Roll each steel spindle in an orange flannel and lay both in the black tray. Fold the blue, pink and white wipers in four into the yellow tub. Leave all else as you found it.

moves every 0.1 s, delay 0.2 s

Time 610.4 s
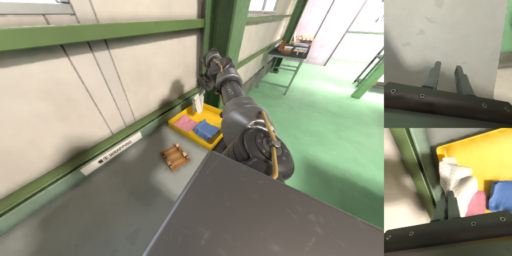C542 R513608466465591523573542446003e532544384 L375611196499600500413500450031e379526138 E442542

R494511505502500502500
R493513507502500503500
R492515507501500503500
R492515507501500502500
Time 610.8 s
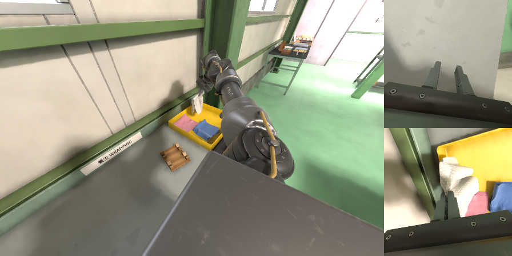C542 R512610468464590525573544447003e532546384 L375611196499600500413500450031e380526138 E442542

R492515507502500502500
R494515506502500502500
R500514502501500502500
R506511497501500502500
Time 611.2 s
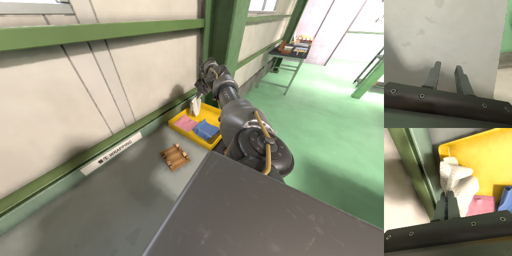C542 R508617470461588526571547448003e529552384 L375611196499600500413500450031e380526138 E442542

R512508493
R516504491
R516503490
R515502490
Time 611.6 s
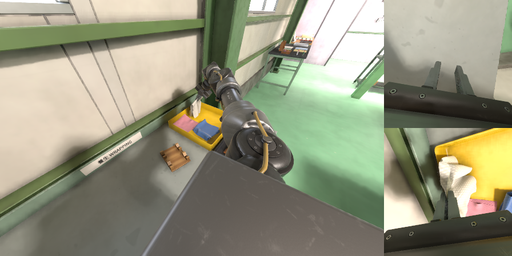C542 R510622470459587527570549448003e535553384 L375611196500600500413500450031e380526138 E442542

R515504490
R515504490
R515505490
R515505490
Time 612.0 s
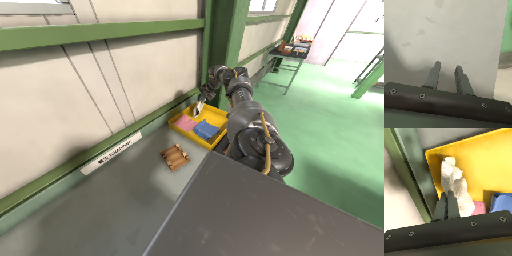C542 R517623466459587527570549449003e547551383 L375611196500600500413500450031e380526138 E442542

R515506490
R514507490
R514508491499500499500
R514509491
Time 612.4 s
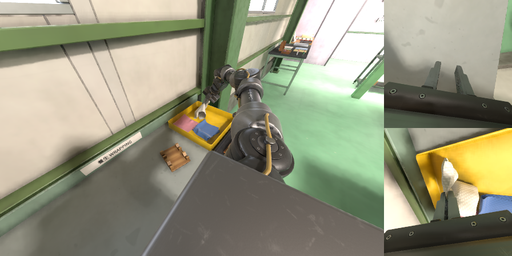C542 R523626462459587527570549449003e558552380 L375611196499600500413500450031e379526138 E442542

R513510491
R513510491
R513510492500500500500
R512511492
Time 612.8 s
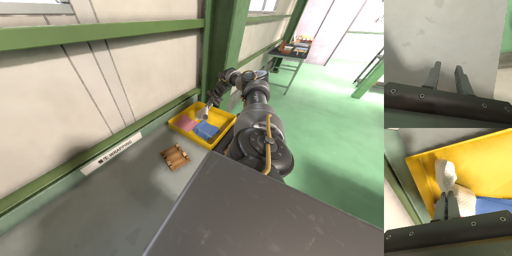C542 R529630458460588527571548448003e565553378 L375611196500600500413500450031e380526138 E442542

R511513492
R510514493
R509515494
R509515494
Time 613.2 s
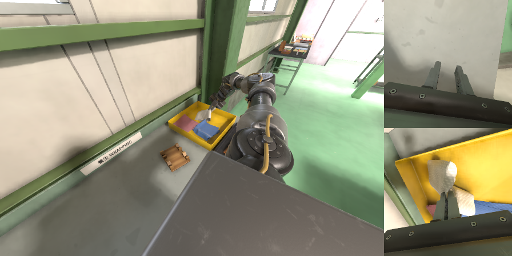C542 R534634455460588526571548448003e570554376 L375611196499600500413500450031e379526138 E442542

R508516494500500499500
R507516495
R506515496499500499500
R505513496
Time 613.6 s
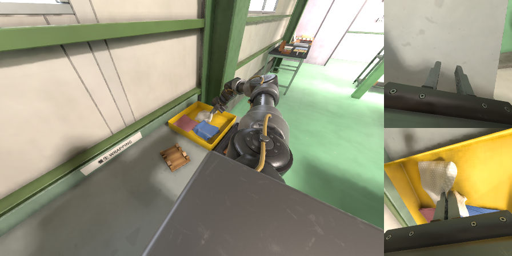C542 R537641452461588526571547448003e573556374 L375611196499600500413500450031e379526138 E442542

R504510497
R503508498
hold
hold
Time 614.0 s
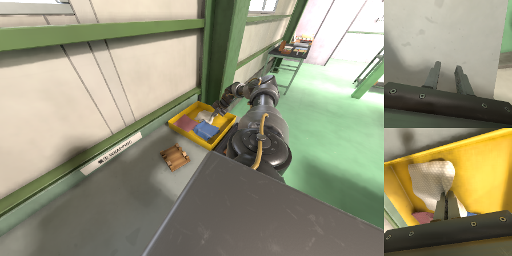C542 R539647451461589525572546448003e573557374 L375611196499600500413500450031e380526138 E442542

hold
hold
hold
R499499500
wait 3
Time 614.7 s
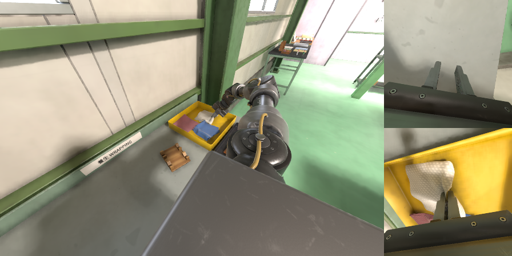C542 R540648450461589525572546448003e572557374 L375611196499600500413500450031e379526138 E442542

hold
R500500500500500500510
R500500500500500500506
hold
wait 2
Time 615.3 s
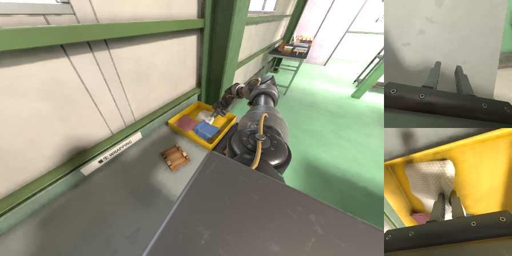C542 R540648450462589525572546448008e572557374 L375611196499600500413500450031e379526138 E442542

hold
R500500500500500500506
R500499500
hold
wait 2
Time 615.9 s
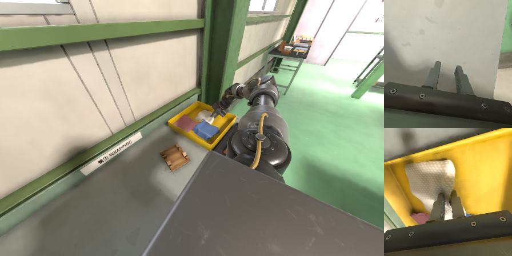C542 R540647450461589525572546448014e572557374 L375611196499600500413500450031e379526138 E442542

hold
R501499499500500500506
R502499499
R503498499500500500504
R503496498
R504495497
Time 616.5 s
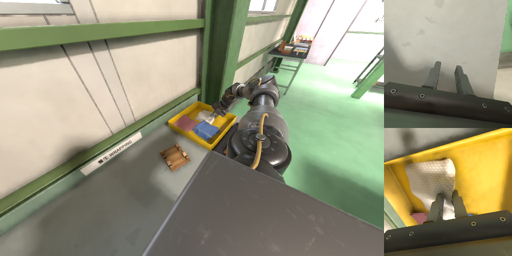C542 R540647450461589525572546448020e573557374 L375611196499600500413500450031e379526138 E442542

R506493496
R506492495
R506490495
R508489495500500500503
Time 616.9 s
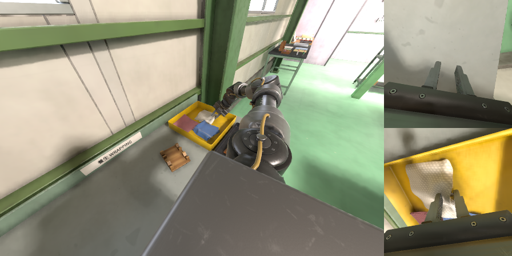C542 R542645449462589526572546448024e575556373 L375611196499600500413500450031e380526138 E442542

R508487495
R504485496499500499500
R498485498498500497500
R493482500497500496500
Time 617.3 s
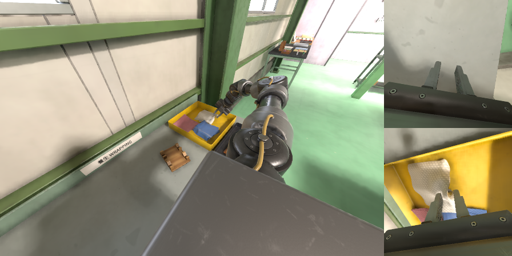C542 R545641447462589526572546448027e580555370 L375611196499600500413500450031e379526138 E442542

R489478501497500495500
R486474501496500494500
R486474501495500493500
R484475502496501493500
